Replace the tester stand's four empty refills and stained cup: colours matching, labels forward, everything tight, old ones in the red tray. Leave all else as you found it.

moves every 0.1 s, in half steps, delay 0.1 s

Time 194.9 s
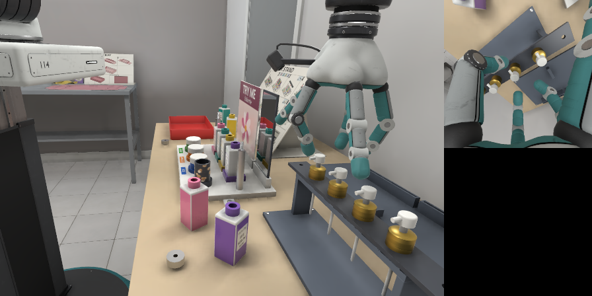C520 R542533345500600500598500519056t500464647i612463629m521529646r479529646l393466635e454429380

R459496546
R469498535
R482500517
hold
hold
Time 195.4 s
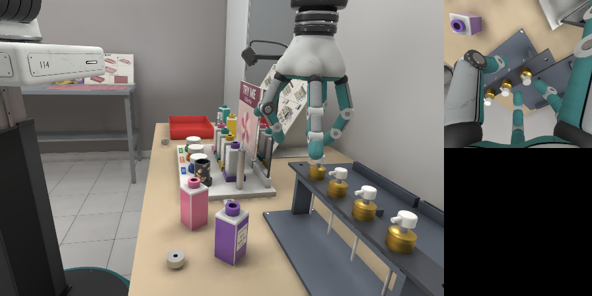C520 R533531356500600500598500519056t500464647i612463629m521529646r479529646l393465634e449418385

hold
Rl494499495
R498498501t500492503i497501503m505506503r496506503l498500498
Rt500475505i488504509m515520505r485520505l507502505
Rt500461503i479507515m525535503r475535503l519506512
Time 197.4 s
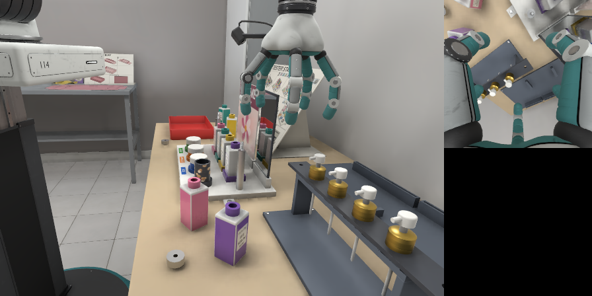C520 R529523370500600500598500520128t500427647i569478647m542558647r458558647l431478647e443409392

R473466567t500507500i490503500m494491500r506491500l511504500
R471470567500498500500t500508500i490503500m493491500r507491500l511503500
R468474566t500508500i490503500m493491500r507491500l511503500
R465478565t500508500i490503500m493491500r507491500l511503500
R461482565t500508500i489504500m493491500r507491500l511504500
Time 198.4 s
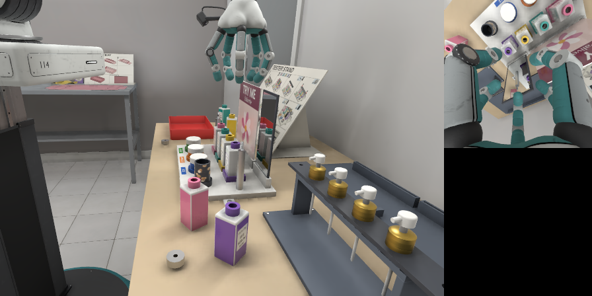C520 R509513408501600499598500521066t500451647i537488647m522530647r478530647l465489647e424394408

R463520553t500512499i488504499m496495499r504495499l506502499
R469524551t500512500i494502500m496495500r504495500l505502500
R475530550t500511500i495502500m497496500r503497500l504501500
R481534552502498499500t500511500r502497500
R485542552t500505498i490503496m494493496r505492496l509503496
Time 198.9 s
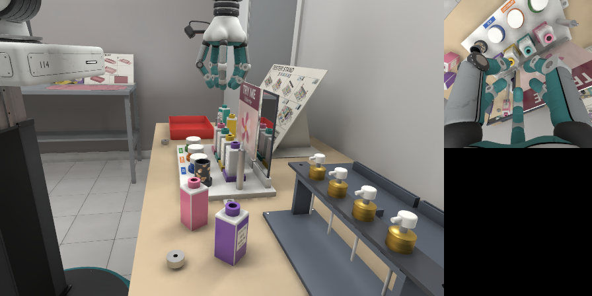C520 R501520423500600499598500522040t500469647i526492647m516521647r485522647l475492647e421393412

R491548553t500501500i499500500m499499500r500499500l501500500
R497552552t500501500
R499554548502498499500t500505499i495502498m497496498r503496498l505501498
R503554542t500514494i483506491m490485491r511486491l517505491
R503550535t500501501i502499501m501502501r499501501l498500501
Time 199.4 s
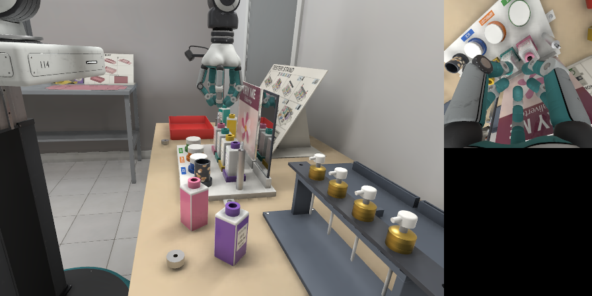C520 R500534437500600500597500523028t500476645i520494645m512517645r487517645l480493645e429398419

R503546526l493498503
R501540518500498500500i511496505m507510505
R499534507t500497501
R498528501
R499524498i501500500
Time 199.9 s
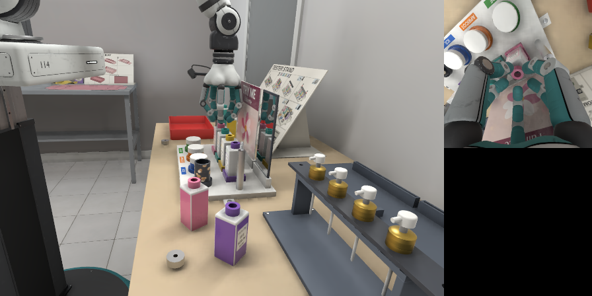C520 R501546443500600499597500524033t500475647i523492647m514520646r486519647l477492646e437405424

R498520497r500501500
R498510497
hold
R497498499
hold
Rt500502500i498501500m499499500r501498500l501500500
Rt500505500i495502500m497496500r503496500l504501500
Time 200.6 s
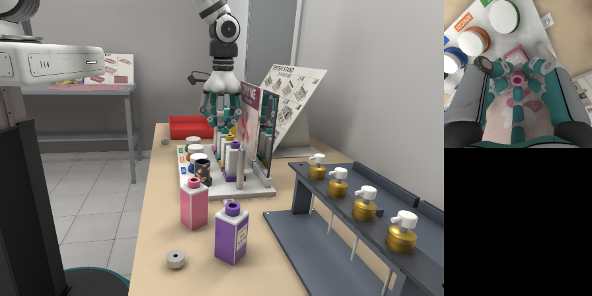C520 R501549443500600500597500524034t500475647i524492647m514520646r485520647l476492646e440407425

hold
Rt500505500i495501500m497496500r503496500l504501500
Rt500505500i500500499m497496500r503496500l504502500
Rt500505500m497496500r503496500l504502500
Rt500503500m497496500r503495500l504502500
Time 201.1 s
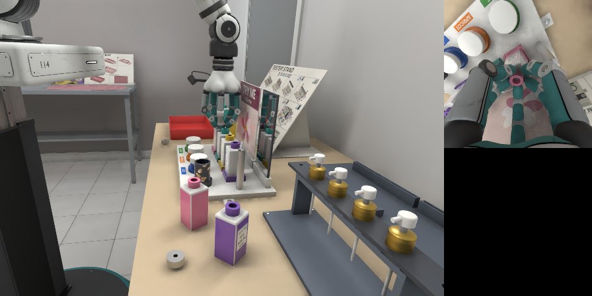C520 R501549443500600500597500524022t500481647i520494647m511516647r489516647l481493646e440407425

Rt500499500m497495500r500499500l502501500
Rt500502499m499499499r501497499
Rt500507497i494502498m496495496r504493496l507502496
Rt500512495i489503495m493491493r508489493l512504493
Rt500513493i486504493m491488491r510486490l516505491
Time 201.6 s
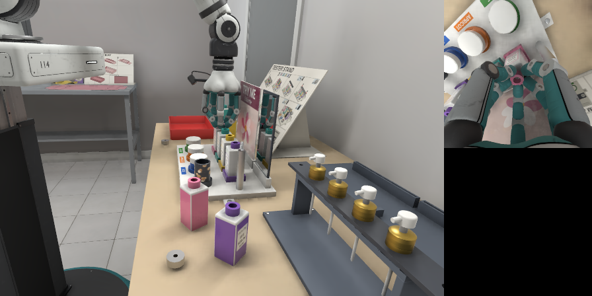C520 R501549443500600500597500524017t500483647i518494645m509513647r491514647l483494647e440407425

R497496499m491488491l514505492
R499476498i492502496r508486491
R497452499
R496430500
R493418504
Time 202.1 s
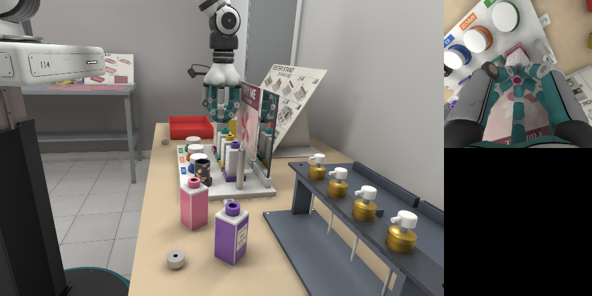C520 R501543443500600500597500524015t500483647i515495644m509512646r492514646l484495646e437404424

R489416513
R485422522i493504496r506486492l513503493
R481434531
R477446538
R472460548t500510495i495503497m493491494r504487493l511503494
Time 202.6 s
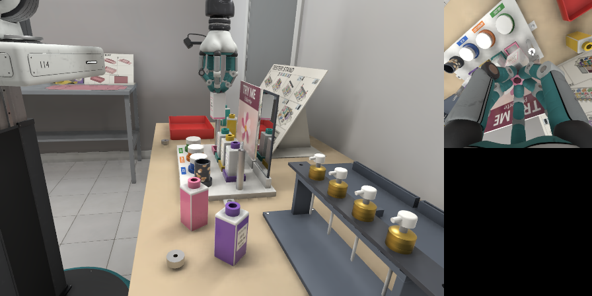C520 R497523449501600500597499524015t500483647i515495644m509512646r492513646l484495646e424396422

R467470555t500508496i497502498m494493495r503489494l509502495
R463484569
R461494583
R459506600t500509495
R460518614t500510495i495503497m494492495r503488494l510503495
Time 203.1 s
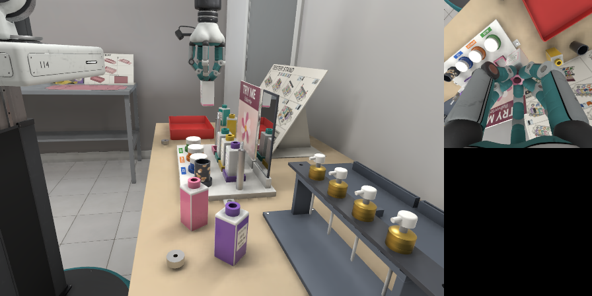C520 R489518466500600499597500524016t500483647i515495644m509512646r492513646l484494646e417394427

R465528618t500511494m493491494r504488493l511504494
R472532618t500512494i493503496m492490493r505486493l512504493
R476538618503500501500t500513493i492504495m492489492r506486491l513504492
R479544619r506486492
R483550617
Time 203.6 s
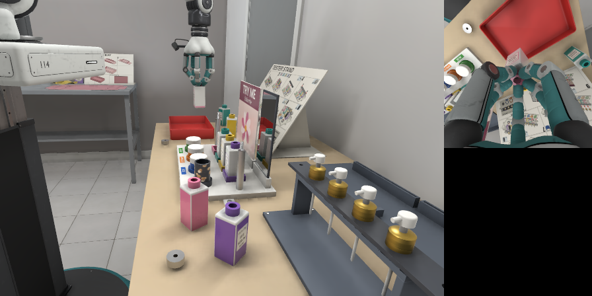C520 R480527501500600499597500524016t500483647i515495644m509512646r491513646l484495646e421401443

R486556611i493503496m492489493
R488560594
R489560570
R492554539
R496548514
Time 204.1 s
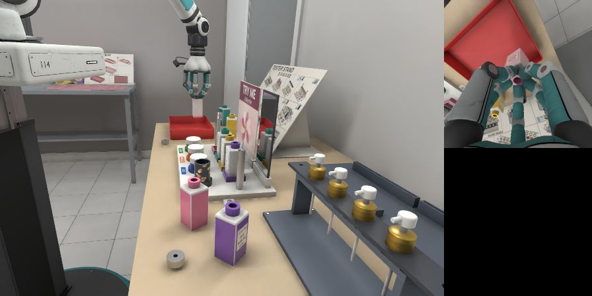C520 R476543527500600499597500524016t500483647i515495644m509512646r491513646l484495646e426417462

R498542501
R499536498
R499520498
hold
R498500497r505485492l513505493
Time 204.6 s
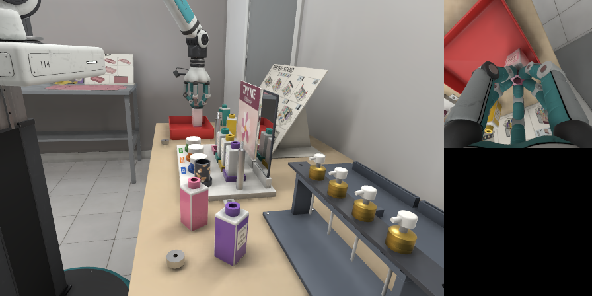C520 R476552528500600500597500524016t500483647i515495644m509513646r491513646l484495646e428423466

hold
Rt500509495i494502497m494491495r504489494l510504495
Rt500503498i498501499m498497498r501496498l503501498
Rt500499500i501500500m501500500r500501500l500499500
Rm500501500l499500500
Rt500499500i501500500m500501500r499500500l499500500
Rt500499500i501500500m500501500r499500500
Rt500497500i503499500m502502500r498502500l497499500
Rt500492500i507497501m505506500r494507500l493497500
Rt500493500i508497502m506508500r493508500l494498500
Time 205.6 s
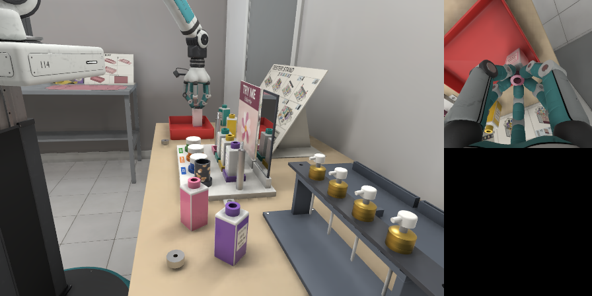C520 R476552528500600500597500524021t500480647i517495644m510515646r491515646l481494646e428423466

Rt500496500m506508500r493507500
R499496498m505506501r494505501l497499501
R499478494i501500501
R499458487500502500500i500500501m501501501r499501501l500500501
R500448459500506500500m499498500r502498500l501500500
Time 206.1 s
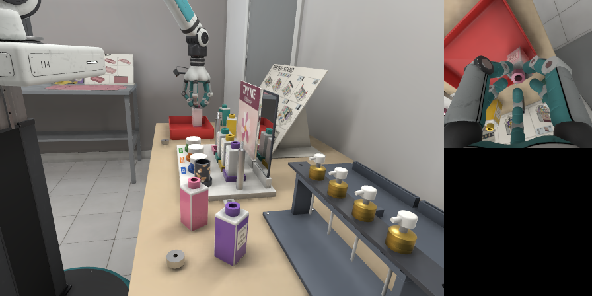C520 R476549527500600500597500524039t500475647i525492646m517523647r482523647l476492647e428422465

R501448428500512500500m498497500r503497500
R504452400500516500500
R506458382500518500500
R508466374500520500500
R507472373498522501500
